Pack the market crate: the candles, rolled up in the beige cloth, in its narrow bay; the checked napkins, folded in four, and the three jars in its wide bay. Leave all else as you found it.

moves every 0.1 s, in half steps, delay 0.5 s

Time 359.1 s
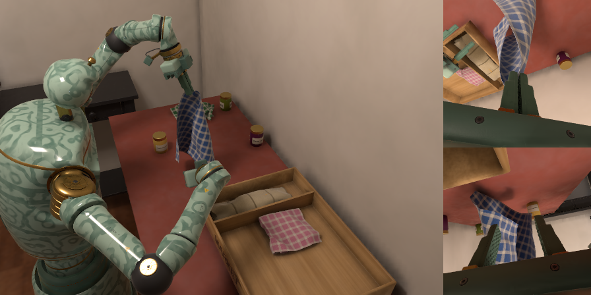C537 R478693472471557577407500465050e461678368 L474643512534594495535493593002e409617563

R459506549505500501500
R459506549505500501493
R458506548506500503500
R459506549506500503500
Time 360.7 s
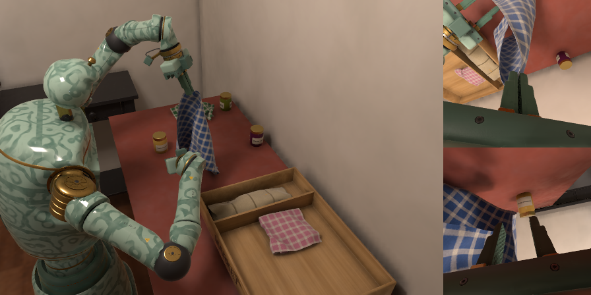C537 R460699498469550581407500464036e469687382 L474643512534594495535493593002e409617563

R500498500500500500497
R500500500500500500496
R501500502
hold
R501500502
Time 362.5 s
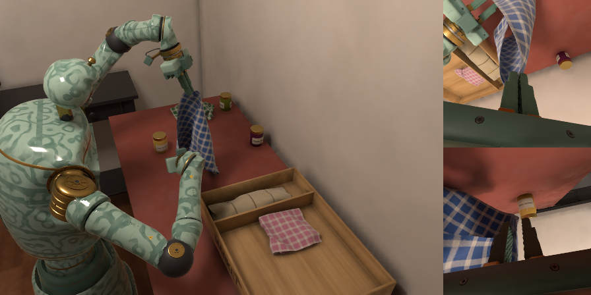C537 R460702501469550581407500464016e470689386 L474643512534594495535493593002e409617563

hold
R500498500 L498498501
R510492489495500496504 L499500505496490500500
R522484478489500493500 L500500512488478500500
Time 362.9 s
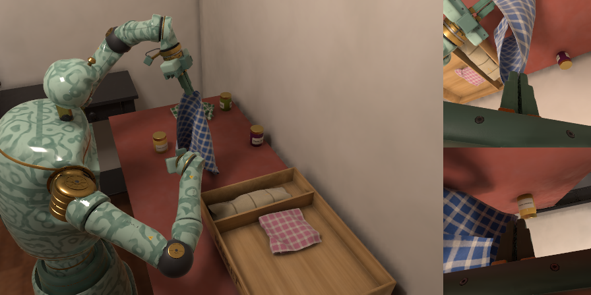C537 R460702501469550581407500464003e470689386 L474643512534594495535493593002e409617563

R528478472485500490500 L501500513485470502500
R529476471485500490500 L501498513485470502500
R529476471485502490500 L501498513484468500500
R529476471485502490500 L500500512484468500500
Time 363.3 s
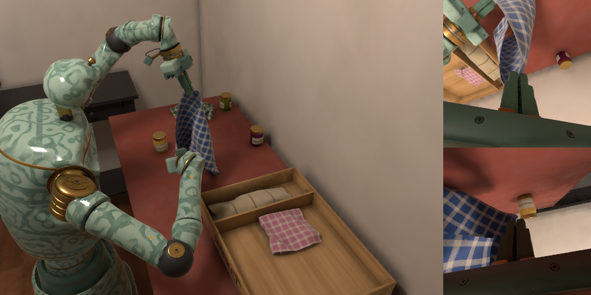C537 R460702501469550581407500464002e470689386 L474643512534594495535493593002e409617563

R530476473483500491500 L501500513484470500500
R529478471483500491500 L501500513485470502500
R529478471485500490500 L501500513485470502500e499510514
R529476471485500490500 L501500513485470502500e500512516
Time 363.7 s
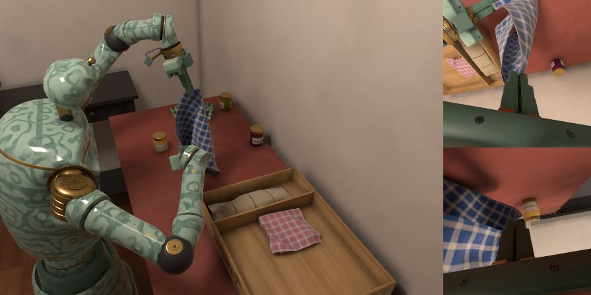C537 R466697495473560575407502464002e471681384 L475643515534594492514503599002e406617566

R532474479482502490500 L505502516484472500500e497510518
R532472488481504488500 L507504519482472501500
R531470493479504484500 L508506521479472503500
R531470493481504483500 L509506523480474505500
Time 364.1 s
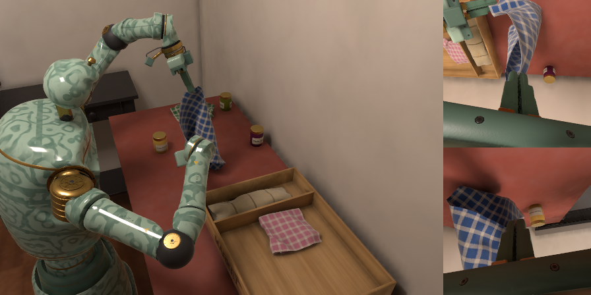C537 R472693489477570568407504464002e472674383 L475644518535593489492514599002e405617569

R532470495481502483500 L510506522480474505500
R533468492479504484500 L510506522479474503500
R531468493479504484500 L509508520480474502500
R531468493479504484500 L508508521480474502500
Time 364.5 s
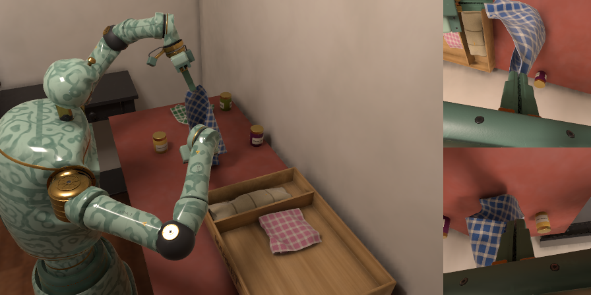C537 R478688485483578560407506465002e473668385 L476644521537592486474524594002e404619571

R533468492481502483500 L509506520480474502500
R533468492481504483500 L510506522479474503500
R531468493481504483500 L510506522480474505500
R531466493479504484500 L510506522480474505500
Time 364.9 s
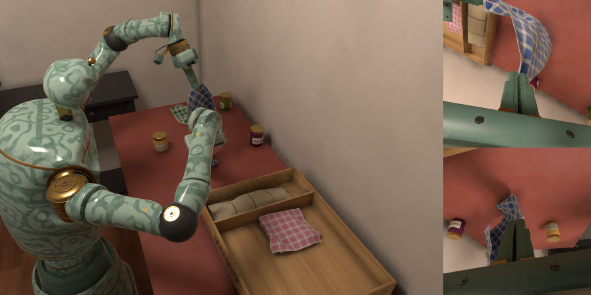C537 R485681484494588547407512466002e474656392 L479646526537590479454538580002e402621576

R538466501480504482500 L516506523480474505500
R546466510482506481500 L525508527480474505500
R549466516483506482500 L531510528481474507500
R550464517483508482500 L532508527481474507500
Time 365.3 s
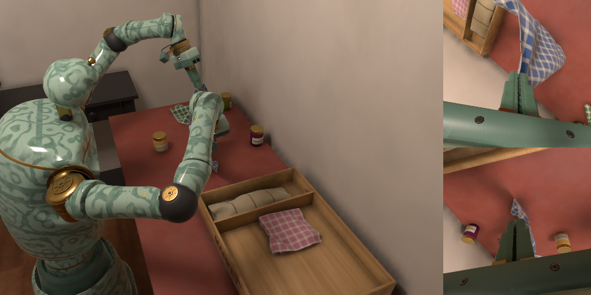C537 R492675482505594535408518466002e474647397 L481648530539588473439547564002e401624580

R549464516483508480500 L531508526481474507500
R549464516483508480500 L531508526481474507500e518524503
R550464517483506480500 L532508527481474507500
R550464517483506480500 L532508527481474507500
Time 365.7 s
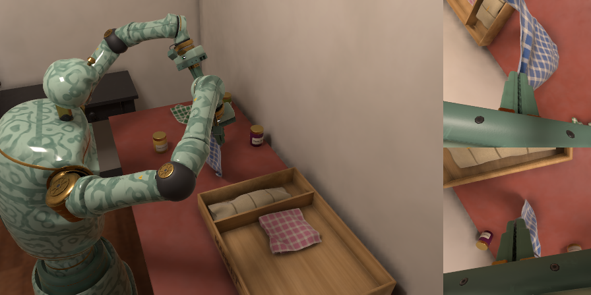C537 R499669483516596522409523466002e473639404 L485649535541586469428551547002e401626582

R548462518483506480500 L532508527480474505500e516526504
R547462517484508481500 L530508527480474505500e522534506
R532474511489506485500 L521506520486482504500
hold
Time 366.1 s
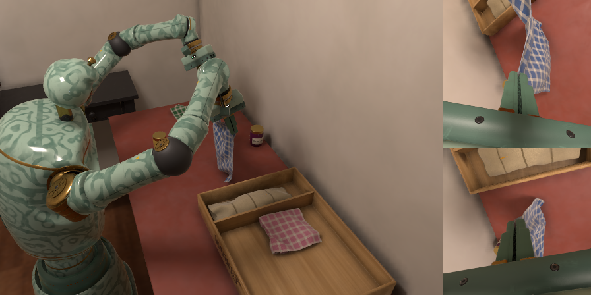C537 R511661486530595508411531467002e470629419 L492652541543583464418552522002e405631582

R502496499 L499496498500498500500
hold
R498500501
hold
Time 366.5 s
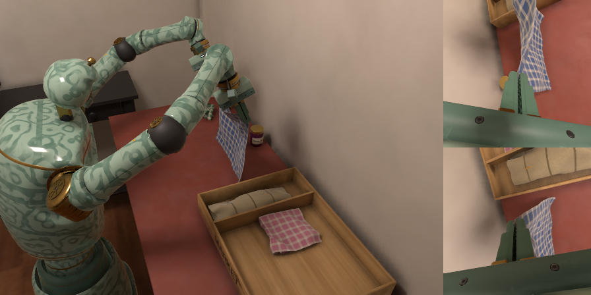C537 R521654490541591495413538468002e466625432 L499654547545580461413549500002e408636583

hold
hold
hold
hold
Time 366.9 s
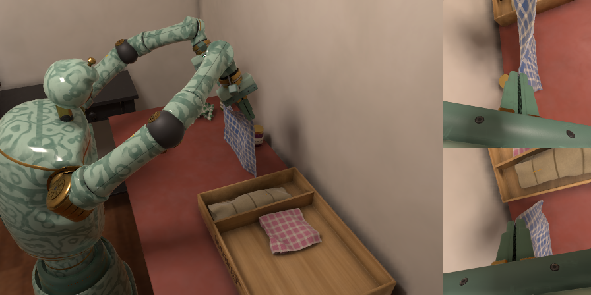C537 R522653490543590494414539468002e465625432 L500654547546580461413549498002e408636583

hold
hold
hold
hold
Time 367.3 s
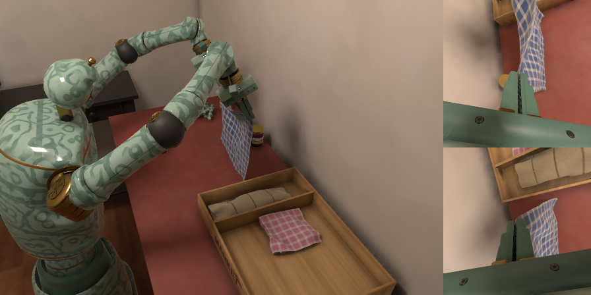C537 R522653490543590494414539467002e465625432 L500654547546580461413549498002e408636583

hold
hold
hold
hold
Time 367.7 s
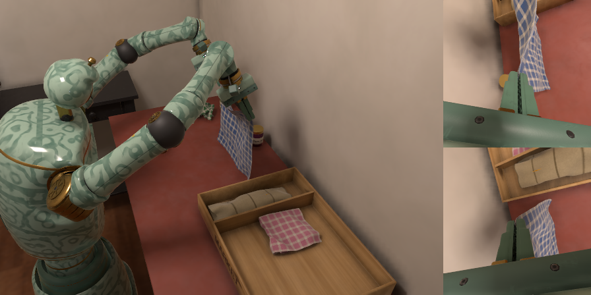C537 R522653490543590494414539467002e466625432 L500654547546580461413549498002e408636583

hold
hold
hold
hold
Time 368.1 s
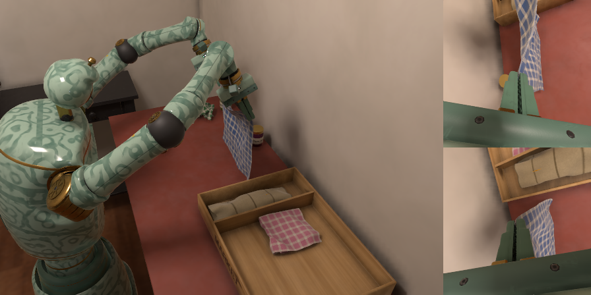C537 R522653490543590494414539467002e466625432 L500654547546580461413549498002e408636583

hold
hold
hold
hold
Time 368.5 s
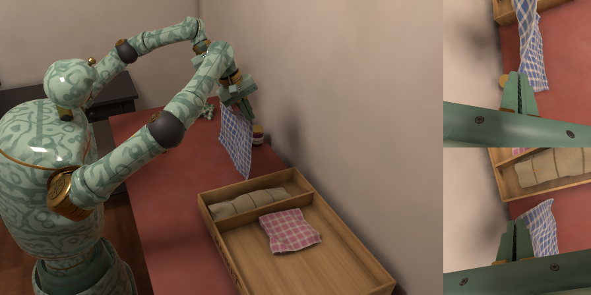C537 R522653490543590494414539467002e466625432 L500654547546580461413549498002e408636583

hold
hold
hold
hold
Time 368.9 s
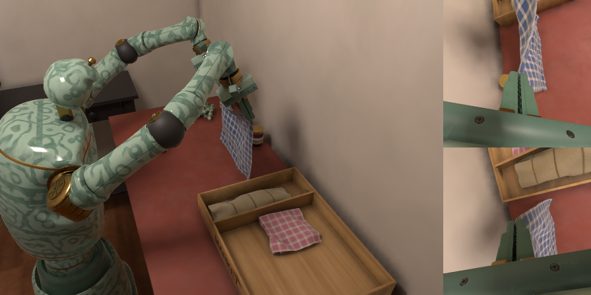C537 R522653490543590494414539467002e466625432 L500654547546580461413549498002e408636583

hold
R482514492498500504500 L480514493498498504500
R463528484496500509500 L461528488497498506500
R452536482497500511500 L451536487496498509500
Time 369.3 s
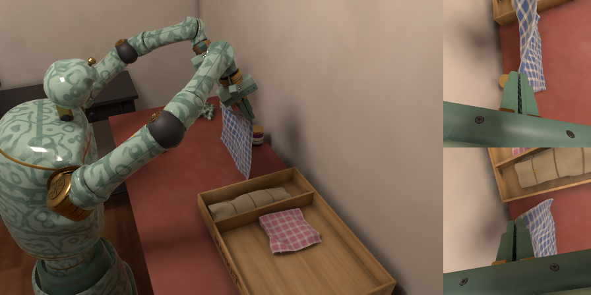C537 R522653490543590494414539467002e466625432 L500654547546580461413549498002e408636583

R452534482497500511500 L451536487496498509500
R454536481495500512500 L451536487496498509500
R454538481495500512500 L451536487494498510500
R452540482495500512500 L450538485494500510500
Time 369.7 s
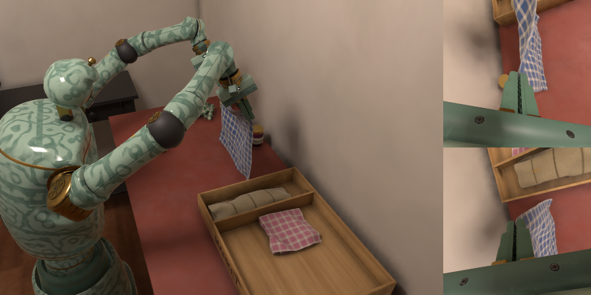C537 R520656489542591493413537467002e466625429 L497656546545580460412548497002e406636586

R451542480497500511500 L450542483496500509500
R451542480496500509500 L449544481498500508500
R448542479496500509500 L448544479496500509500
R448544479496500509500 L448544479496502509500
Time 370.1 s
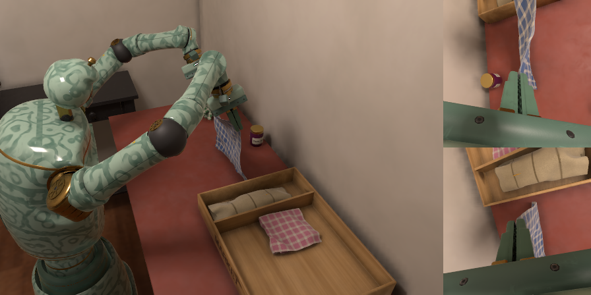C537 R510663486535593491411530466002e468627423 L487664544541582459410542494002e399639592

R449544481497500511500 L449544481496502509500
R449544481497500511500 L451544480496500509500
R449542481497500511500 L449542481496500509500
R449542481496500509500 L449542481498500508500
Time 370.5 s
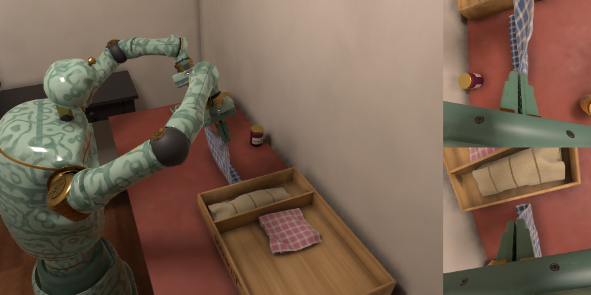C537 R502671482529595489409524465002e469629418 L479671541537583457408537492002e395641595

R451542480496500509500 L449542481498500508500
R452538482496500509500 L454538481496500509500
R455534482497500511500 L456534484497500511500
R458532483495500512500 L458532483497502511500
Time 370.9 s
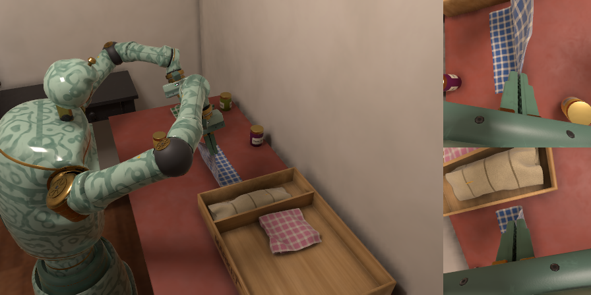C537 R490681478522597486408516465002e472634413 L467682536531584455405531492002e389645600

R458532483494500510500e505514497 L458530483496502509500
R458530483496500509500e504514495 L458530483496500509500e489504504
R458528483498500508500 L459530485496500509500
R459524485499500505500 L458526483
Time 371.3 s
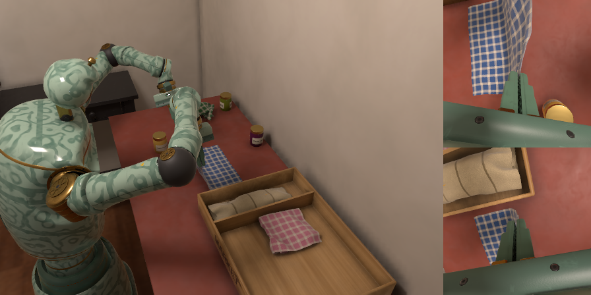C537 R480690474516597484407510464002e474639410 L457690532526584453404525491002e385648602

R459520485 L459520485
R459518485 L459516485
R463516484 L463514484
R478510490 L476510491
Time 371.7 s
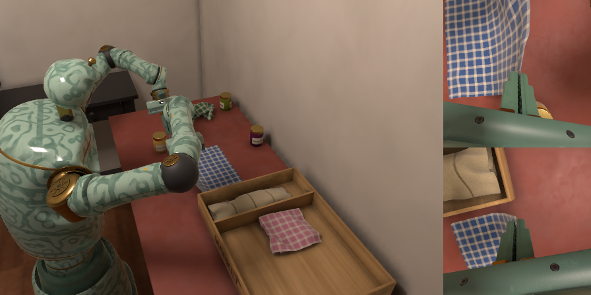C537 R472696471510598481407503464002e475641409 L450696530521585451402519491002e383650604

R491502496 L491504496
hold
hold
R500500500501500502500
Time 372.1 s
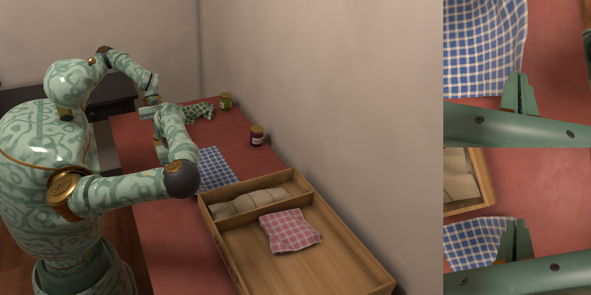C537 R464700468508598480407501464002e476645408 L441701527519585451402517491002e380651605

hold
hold
hold
R517500509503500501500 L516500507500496504500
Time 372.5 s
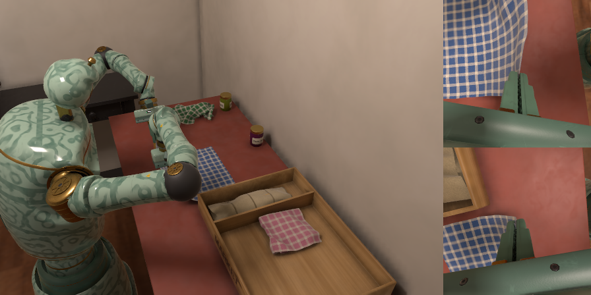C537 R461702467508598480407500464002e476646408 L438702525519585451402516491002e379652605

R535502517506500503500 L534502515501492506500
R546504519509500504500 L544502520503492505500
R546504519508500502500 L544502520503492505500
R544500520 L543500519
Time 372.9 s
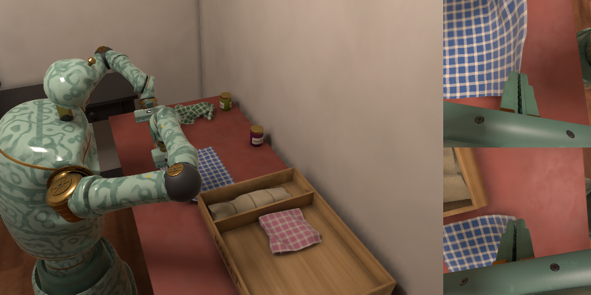C537 R461702467507598481407500464002e476646407 L438702525519585451402516491002e379652605

R543498519 L542500517
R543498519502500499500 L543498519
R544500516 L542498517
R539504514500500500500 L541502515501500502500
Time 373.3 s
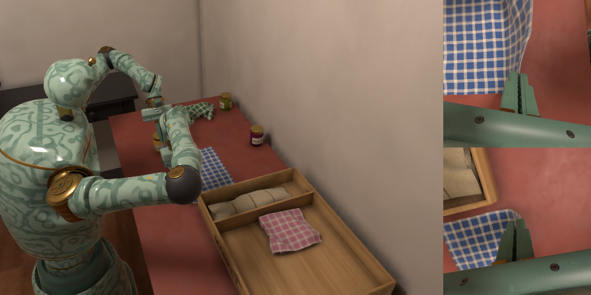C537 R469703470505599485407499464002e476647407 L445703528518586452402513487002e382651604

R536506514499500503500 L539506514499500503500
R536508514498500504500 L536508514498498504500
R536508514498500504500 L533508513498498504500
R533510513498500504500 L533508513499500503500
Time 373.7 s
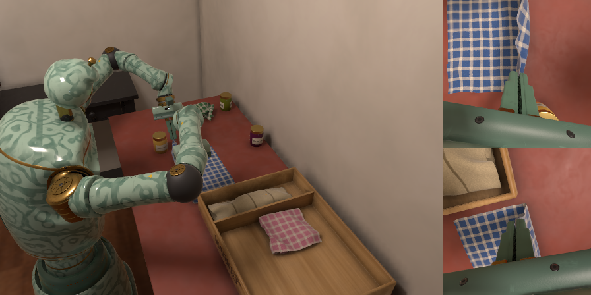C537 R479703474505599487407500464002e477648409 L456703533517586453402512485002e389652602

R533510513499500505500 L536510514499500503500
R533516513499500505500 L533514513499500505500
R532520511499500505500 L532522511498500508500
R530524512497500506500 L530524512497500506500
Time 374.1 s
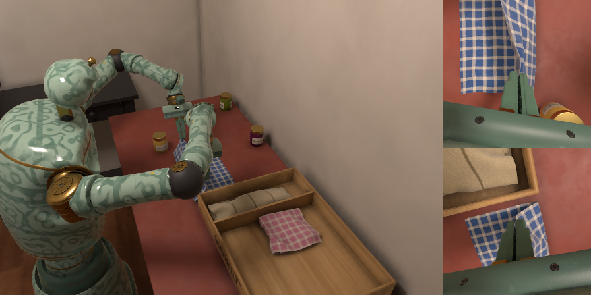C537 R486704477502599486407497464002e477648412 L463704535515586452402509485002e393653600

R530524512497500506500 L530524512497498506500
R530524512497500506500 L531524514497498506500
R529526511499500505500 L530526512498500508500
R529530511497500506500 L529530511498500508500
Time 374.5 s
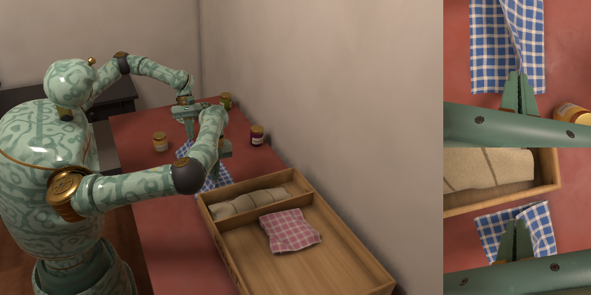C537 R494708480497599484407492464002e478650418 L471708538511586451401504485002e400655597

R528534509497500506500 L528534509498500508500
R527536510495500507500 L527538510498500508500
R525536511498500508500 L527536510497500506500
R521532508499500505500 L521532508e522532482
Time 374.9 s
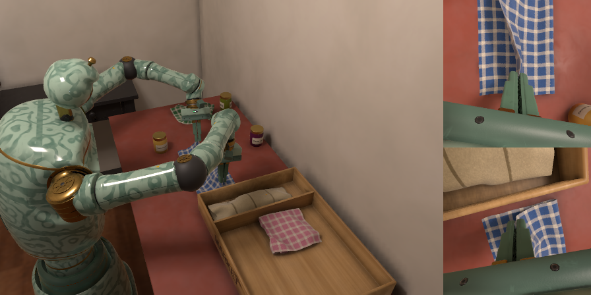C537 R500712482493598482407487465002e478653423 L476713541507586449401499485002e404658595

R515526505 L515526505e513534490
R505514501 L506514503e509522495
Le502508499
hold
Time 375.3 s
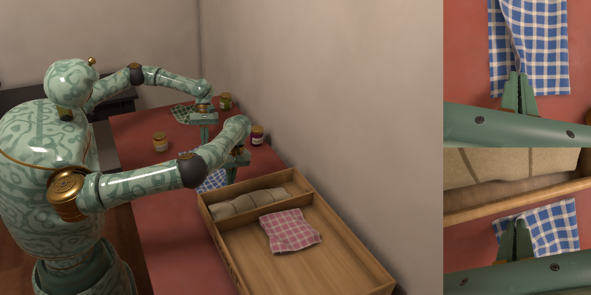C537 R506720485487597480408480465002e478657431 L482720543501585447401492485002e411663590

hold
R500500500
R500500500499500498534 L500498500500500500534
R503498501502500492500 L503496501503500494500
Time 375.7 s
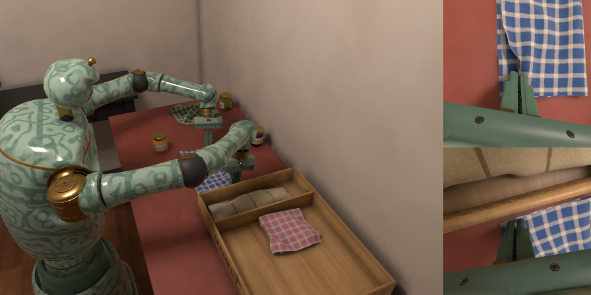C537 R509724486485597480409479465002e478661436 L485725544501585447401492485002e414669587

R509496504506500487500 L509494504506500487500
R515496505509500483500 L515494505507500484500
R518496508508500482500 L520496507506500483500
R525494511508500482500 L524496509508500482500
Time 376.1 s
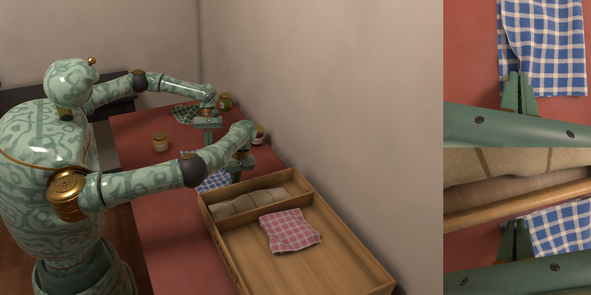C537 R509724486486597479409479465007e478661436 L485725544501585447401492485010e414669587

R528490512506500483500 L528492512508500482500
R527480510505500488500 L527478510505498488500
R522472510 L523470507
R515476505 L514476504
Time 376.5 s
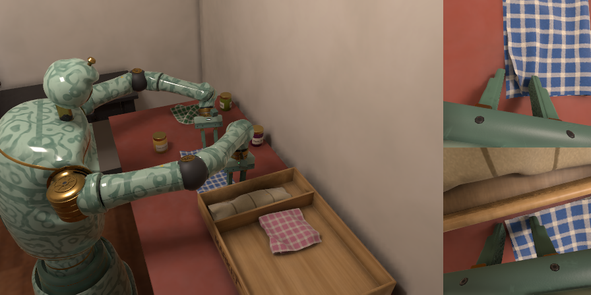C537 R512724487497599484407491465036e479661433 L488724545510586450401503485036e413669588

hold
L500498500
hold
R497496499500498500520 L498496501499502498504
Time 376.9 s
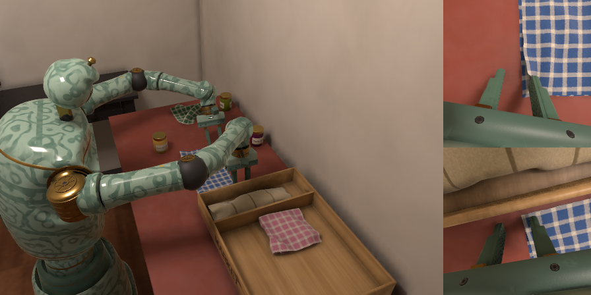C537 R517721489505599487406500465036e478659434 L494720547517587453402511485036e414667588

R494476501503494501500 L493478511501506497500
R489452504506492503500 L488456523503510494500
R484436505507490505500 L484440528503512494500
R484438505507488505500 L482442529503512494500
R482458508505478504500 L482456529506518494500
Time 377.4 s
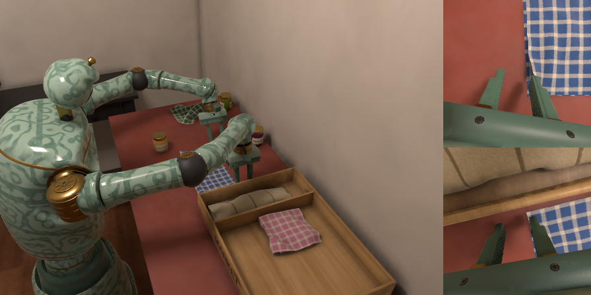C537 R518719489505599487407500464044e478659434 L495719547517587453402512485038e414667587

R478482513502470503500 L477472528509526492500
R474498515502464503500 L475480529514528492500
R474498515502462503500 L475482529514528492500
R474498515501462502500 L475482529514528492500
